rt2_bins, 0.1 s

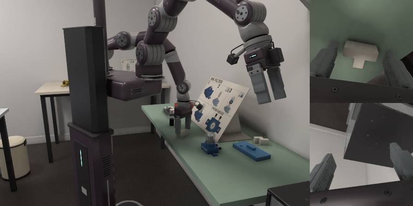R -35 -739 1145, -7 -38 -92, 100 -2 -6, 94. L 256 -227 841, 0 -1 -100, -100 -7 0, 79. Base. Camera -666 -948 1284, 68 69 -25, 71 -71 -1

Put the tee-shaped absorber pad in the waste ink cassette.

0 128 128 128 128 128 128 0 128 128 126 128 128 128 42 128 128 128
